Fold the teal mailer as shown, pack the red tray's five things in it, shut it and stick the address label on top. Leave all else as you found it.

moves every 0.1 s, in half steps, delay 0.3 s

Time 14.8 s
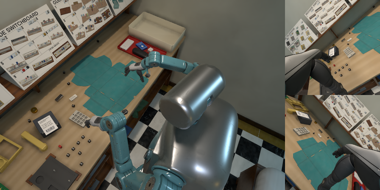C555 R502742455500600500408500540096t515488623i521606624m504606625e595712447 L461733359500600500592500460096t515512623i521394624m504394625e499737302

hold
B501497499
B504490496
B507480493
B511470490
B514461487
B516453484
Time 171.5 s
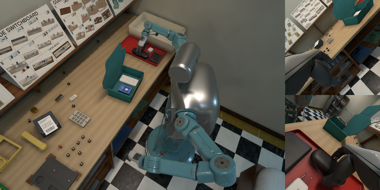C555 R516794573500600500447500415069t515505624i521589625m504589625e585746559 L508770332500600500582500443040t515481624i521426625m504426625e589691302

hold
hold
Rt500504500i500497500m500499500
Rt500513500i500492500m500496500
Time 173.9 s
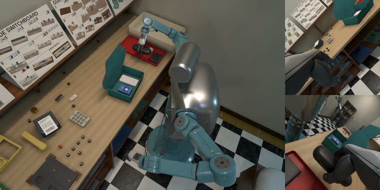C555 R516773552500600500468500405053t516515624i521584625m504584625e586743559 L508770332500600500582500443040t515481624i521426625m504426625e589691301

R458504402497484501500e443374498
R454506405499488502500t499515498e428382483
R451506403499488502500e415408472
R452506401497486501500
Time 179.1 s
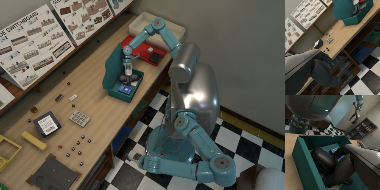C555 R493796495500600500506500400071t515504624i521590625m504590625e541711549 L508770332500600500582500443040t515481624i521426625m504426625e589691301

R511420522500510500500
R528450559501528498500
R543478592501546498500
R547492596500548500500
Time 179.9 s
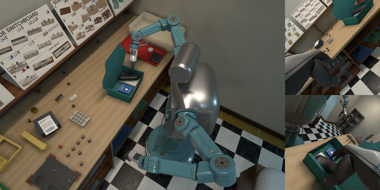C555 R501774513499600500477500403071t515504624i521590625m504590625e569714560 L508770332500600500582500443040t515481624i521426625m504426625e589691301

R561500605501564498500
R566502595502568496500
R568506578502572496500t500497500i500503500m500503500
R567508561502574496500i500502500
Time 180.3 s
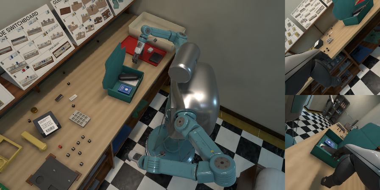C555 R510774532499600499444499417072t515503624i521591625m504590625e588748558 L508770332500600500582500443040t515481624i521426625m504426625e589692302

R572508553504578497500t500494500i500506500m500506500
R576510550503580499500t500498500i500502500m500502500
R576512548501582498500t500494500i500506500m500506500
R575512547501582498500t500498500i500501500m500502500
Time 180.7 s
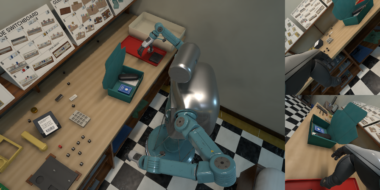C555 R524775549499600499410499457078t515500624i521594625m504594625e603764547 L508770332500600500582500443040t515481624i521426625m504426625e589692302

R573510546501582498500t500493500i500505500m500507500
R565508540501572498500t500493499i500506499m500507500
R538506522501540498500
R512502506
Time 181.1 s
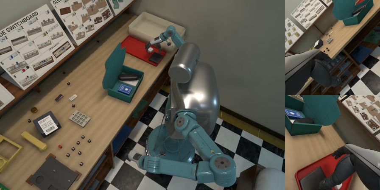C555 R541777560499600500401499517090t515494624i521600625m504599625e615773534 L508770332500600500582500443040t515481624i521426625m504426625e589691302

hold
hold
R500500500500500500500t502501500i500501499
Rt524516503i501509496m501506500
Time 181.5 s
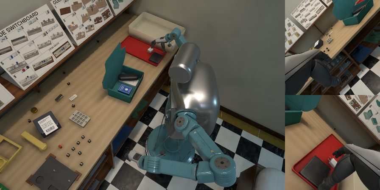C555 R550778565500600500412500548096t515488623i522605624m504606625e620775528 L508770332500600500582500443040t515481624i521426625m504426625e589691302

Rt552545494i502520490m501520496
Rt558574475i504534478m500533488
Rt530589456i505532475m500533484
Rt491576457i503518483m500523486
Rt477546473m500515488
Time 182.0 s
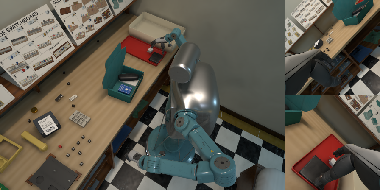C555 R550778565500600500412500548095t540503625i522612622m504613625e620775528 L508770332500600500582500443040t515481624i521426625m504426625e589691302

Ri500504496m500509492
Rt491507496
R507502495
R534508477i501503497
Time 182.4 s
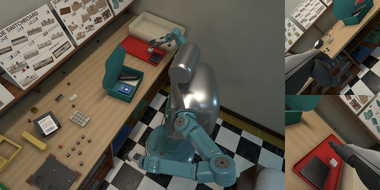C555 R550778565500600500412500548036t570592582i526640602m504647609e620775528 L508770332500600500582500443040t515481624i521426625m504426625e589691302

R563516460i501503497
R574518452t501500500i501502497
R568520454i500502498
R559526460
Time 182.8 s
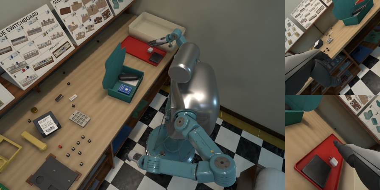C555 R551779564500600500412500548029t556604575i526642599m504654602e622776525 L508770332500600500582500443040t515481624i521426625m504426625e589691302

R546536472t501500500i500502498
R525548486t499500500
R507560495
R500564500t499500500i500500499
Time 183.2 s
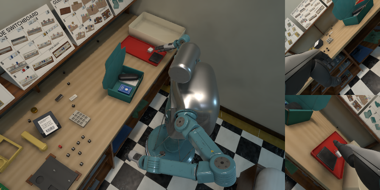C555 R567784553500600500412499548030t557604574i527644596m504654602e630780505 L508770332500600500582500443040t515481624i521426625m504426625e589691302

R500558500t499501500
R500540500t498501500
R500524500t499501500i500501498
R500518500i500501498
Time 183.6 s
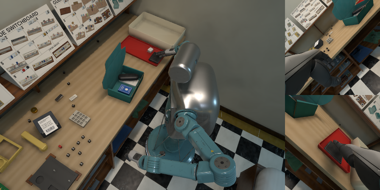C555 R570796551500600500412500548030t557603574i527644597m504654602e629784493 L508770332500600500582500443040t515481624i521426625m504426625e589691302

R497516501i500502497m500497503
R491510500i500501499m500497503
R486508502t501500500i500502497m500497503
R483506503t501500500i501502497m501498502
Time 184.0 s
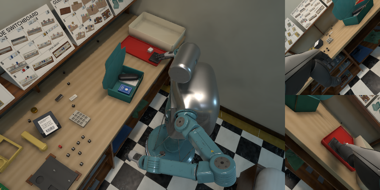C555 R570802551500600500412500548029t555604574i527642599m504654601e628785489 L508770332500600500582500443040t515481624i521426625m504426625e589691302

R483504503
R483504503t499500500i501502497m501497503
R484498501t501500500i501502496m501496504
R491478500t499500500i501502496e495500527
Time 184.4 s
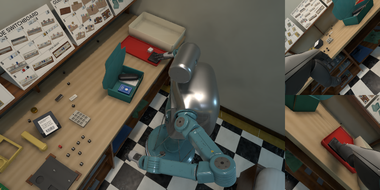C555 R568803552498600501413498548030t556604574i526642598m504655599e626786489 L508770331500600500582500443040t515481624i521426625m504426625e589691302

R496454500i501502495
R498432499t499500500i500500499m501500501
R496422503i500501498m500501499
R483428511i500501500m500501499
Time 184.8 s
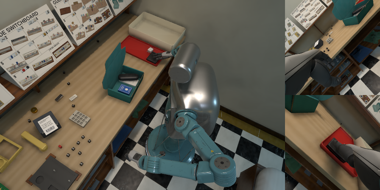C555 R565801552499600501413499548028t556604574i527642599m504653602e625787492 L508770332500600500582500443040t515481624i521426625m504426625e589691302

R464444522e504462589
R439464536e493458597
R424476544
R417482547
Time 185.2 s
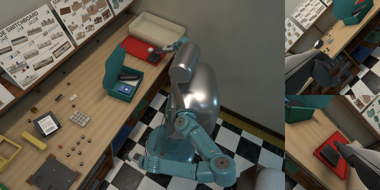C555 R563786553500600500412500548029t555604574i527644596m505653602e626782506 L508770332500600500582500443040t515481624i521426625m504426625e589691301

R426484543i500499500
R459490524
hold
R500500500
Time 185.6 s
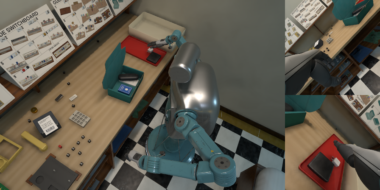C555 R551780561500600500412501548030t555604574i527644597m505653602e621775527 L508770332500600500582500443040t515481624i521426625m504426625e589691301

hold
Rt501500501i500500501
Rt515488507i498494507m500497503
Rt523462524i496481518m499485513
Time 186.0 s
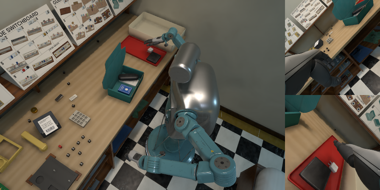C555 R543778565500600500412500548029t555604574i527643597m505653602e617773532 L508770332500600500582500443040t515481624i521426625m504426625e589691301

Rt509432541i495472522m499468520
Rt471412544i496473518m499468517
Rt441418527m500469510
Rt452448509i499488505
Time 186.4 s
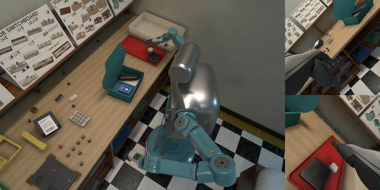C555 R543778565500600500412500548035t569592582i525637604m505648607e617773532 L508770332500600500582500443040t515481624i521426625m504426625e589691301

Rt470473498
hold
Rt494496499i500499501
hold
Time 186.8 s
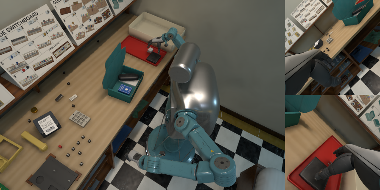C555 R543778565500600500412500548096t527498626i521609622m504609625e617773532 L508770332500600500582500443040t515481624i521426625m504426625e589691301

Rt498500500
hold
R500520500t499501500i500499500m500499500
R499558502500502500500
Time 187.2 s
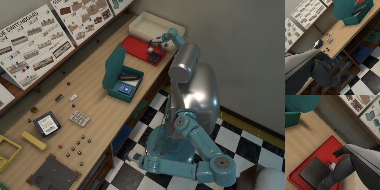C555 R543778565500600500412500548096t516488623i521606624m504607625e617773532 L508770332500600500582500443040t515481624i521426625m504426625e589691301

R499580502t500503501i500498501m500498501
R500576500t500501500i500500501m500499500
R500562500t500500501m500499500
R500550500
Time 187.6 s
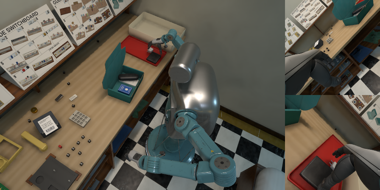C555 R543784565500600500413500549096t515489623i521605624m504606625e618775529 L508770332500600500582500443040t515481624i521426625m504426625e589691301

R500534500t500499500
hold
hold
R500500500500502500500
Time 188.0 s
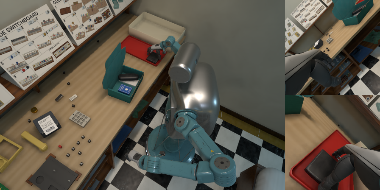C555 R543798565500600500413500549096t515489623i521603625m504605625e620780521 L508770332500600500582500443040t515481624i521426625m504426625e589691301

Rt500505501i500496500m500494500
Rt500511501i500490500m500488500
R500488500t500508501i500495500m500487500
R500468500t500506502i500501500m500500501
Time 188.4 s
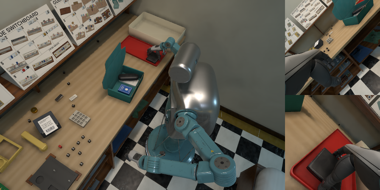C555 R543800565500600500413500549096t515489623i521603625m504605625e620780520 L508770332500600500582500443040t515481624i521426625m504426625e589691301

R494446495t500509503i500501501m500502501
R486430488t500513501i500495501m500497500
R478422482t500512501i500490502m500494500
R471420478t500512501i500490502m500493500
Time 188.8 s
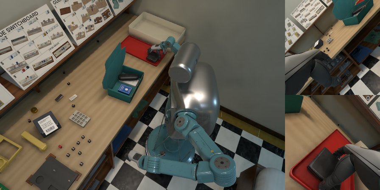C555 R543797565500600500413500550090t515493624i521599626m504597625e620779522 L508770332500600500582500443040t515481624i521426625m504426625e589691302

R475436483t500512501i500491502m500493500
R488470492t500514502
Rt500515501i499491501
R500500500t500516501i499490501
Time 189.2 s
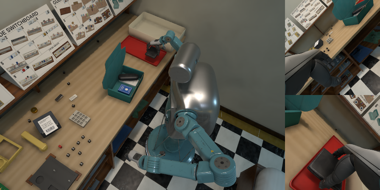C555 R539783562500600500413500550087t515496625i521599626m504598626e615774532 L508770332500600500582500443040t515481624i521426625m504426625e589691301

Rt501518501m500493500
R488498492500482500500t501518501i500490502
R471496478500452500500t500519501i500489502m501492500
R459494470500432500500t500520501i500488502
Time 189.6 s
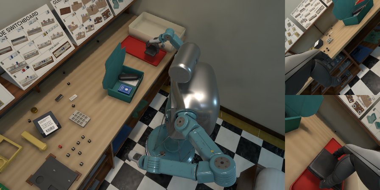C555 R537777561500600500413500550086t515497625i521598626m504597625e613773536 L508770332500600500582500443040t515481624i521426625m504426625e589691301

R455494466500424500500
R456494464500426500500t500522501i499486502m500491500
R456494464500428500500t501523501
R458494463500432500500t501525501i499485502m500490500
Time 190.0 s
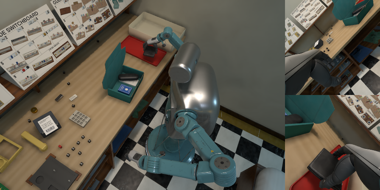C555 R532776557500600500402500521085t515497624i521597626m504597625e611770539 L508770332500600500582500443040t515481624i521426625m504426625e589691301

R461494462499440502500
R459496452499446502500t501527501i499484502m500490500
R456498437500446500500
R455500421500454500500t501529500i499482502m500489500
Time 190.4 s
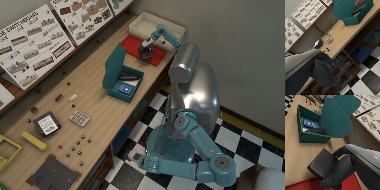C555 R522775549501600501406501467084t515498625i521597626m504597625e603764548 L508770332500600500582500443040t515481624i521426625m504426625e589691301

R459502409499468502500
R462502402499476502500t501531500i500481502m500488500
R463502400497480501500t501532499i500480501
R464502408497482501500
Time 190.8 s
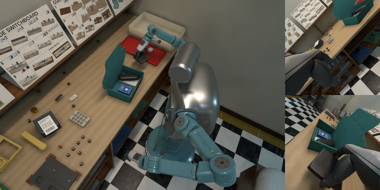C555 R513775535500600501425501433084t515498625i521597626m504597625e593755555 L508770332500600500582500443040t515481624i521426625m504426625e589691302

R469502419499484502500
R474502428499488502500e443334507
R470502422499488502500e419340483
R464504408497484501500e396374462
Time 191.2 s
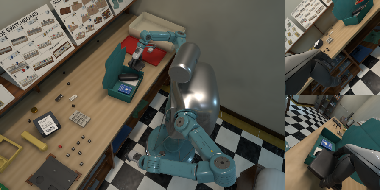C555 R505775515500600501438501422083t515498625i521596626m504596626e582740560 L508770332500600500582500443040t515481624i521426625m504426625e589691302

R463504398497480501500e388412451
R463504398497480501500
R463504398497480501500
R463506400497480501500
